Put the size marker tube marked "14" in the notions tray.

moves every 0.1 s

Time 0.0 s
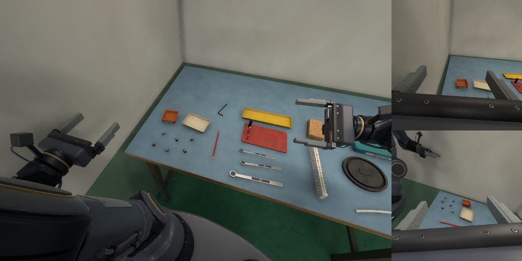C551 R575590334404507528523463590110e610552250 L435588335532507595595500468110e469533253

R499499499 L499500499
L500504507499497501500
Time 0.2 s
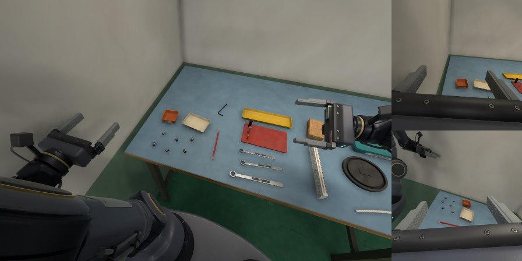C551 R575590334404507528523463590110e610552250 L435588335531507595595500469110e469533253

L500510519497493501500
L502517531495488502500
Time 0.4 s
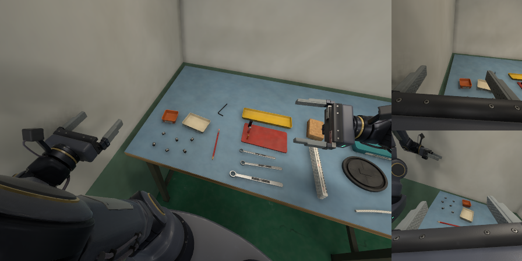C551 R575590334404507528523463590110e609552250 L435591341525510596597500475110e469533253

L503523538492485502500
L505527539489484502500
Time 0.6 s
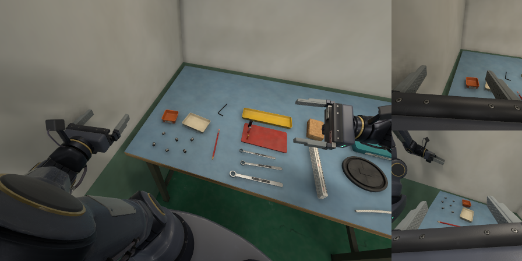C551 R575590334404507528523463590110e609552250 L436596349514517598599501486110e470533253

L507529536487485501500
L510531530486487500500
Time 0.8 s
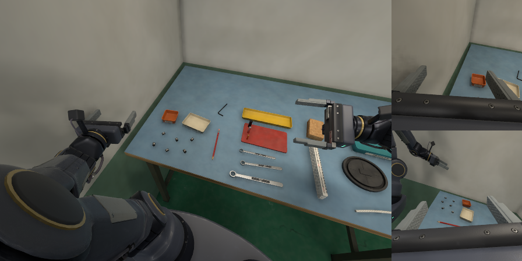C551 R575590334404507528523463590110e609552250 L438602357504526597600501496110e469533253

L512532525484489500500
L514531516482492499500
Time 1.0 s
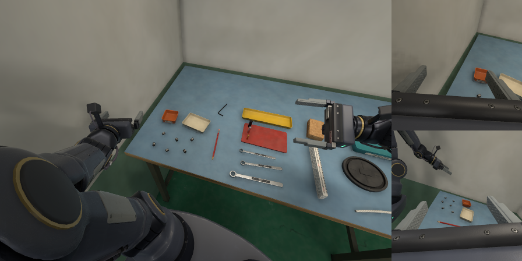C551 R575590334404507528523463590110e609552250 L441609362497537593600501503110e467532256

L517530510481495498500
L518529504481497498500
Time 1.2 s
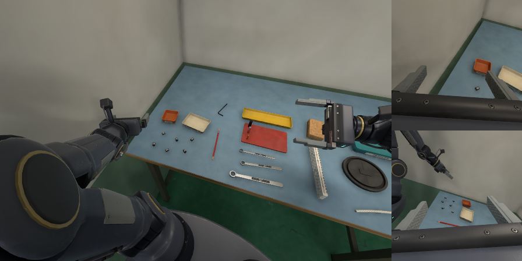C551 R575590334404507528523463590110e609552250 L445615363495550587600500506110e466531259

L518526498481500499500
L517523494482502499500
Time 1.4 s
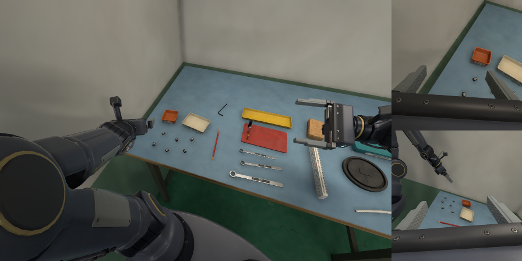C551 R575590334404507528523463590110e609552250 L448621363495561579600500505110e462531260

L515519491484502499500
L514518489485503499500
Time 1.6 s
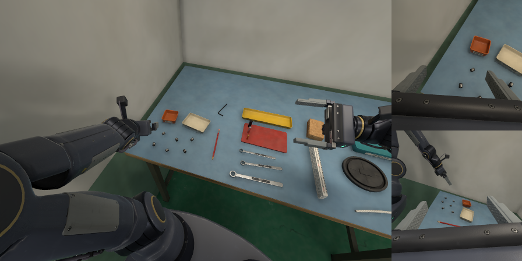C551 R575590334404507528523463590110e609552250 L452625361497570571600500504110e453532259

L515518486484505499500
L517519483483506499500
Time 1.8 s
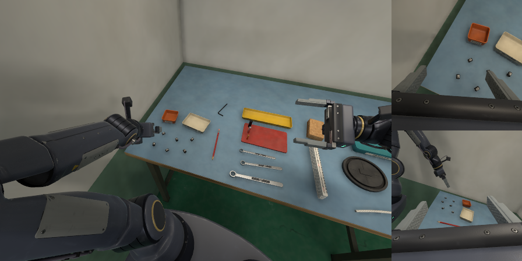C551 R575590334404507528523463590110e610552250 L455629358500578563600500500110e445534260

L518518480483507500500
L517515480484507501500
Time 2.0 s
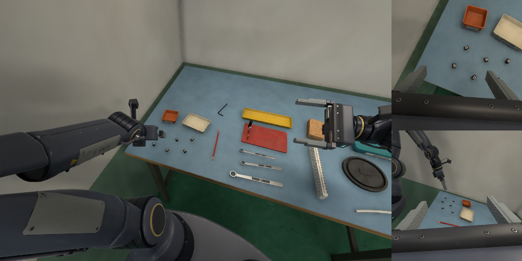C551 R575590334404507528523463590110e610552250 L459632353502585553600500495110e440535262

L514511482487506500500
L510508486490505500500
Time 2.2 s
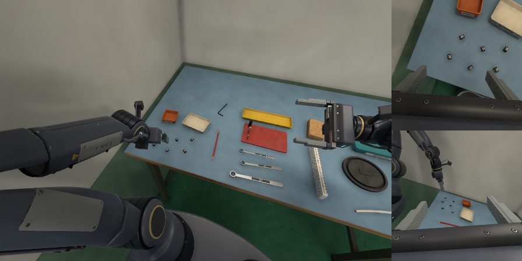C551 R575590334404507528523463590110e609552250 L461635350504589545600500491110e438535264

L505504492
hold
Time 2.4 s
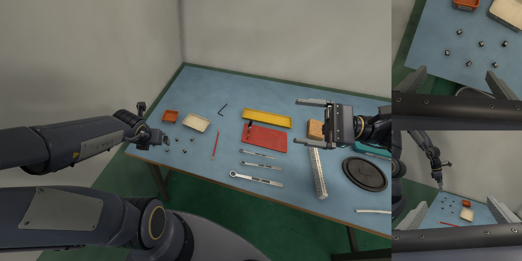C551 R575590334404507528523463590110e609552250 L462635349504591542599500489110e438535265

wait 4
L499499499
hold
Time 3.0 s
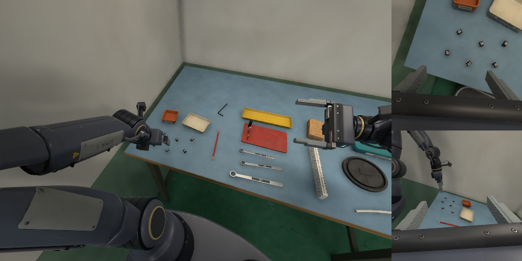C551 R575590334404507528523463590110e609552250 L462635349504591542599500489110e438535265

hold
hold
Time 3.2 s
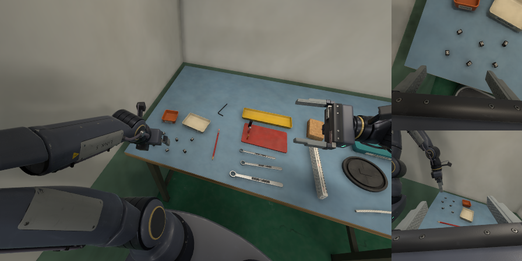C551 R575590334404507528523463590110e609552250 L462635349504591542599500489110e438536265

L510504507498496500476
L520509516497491500460
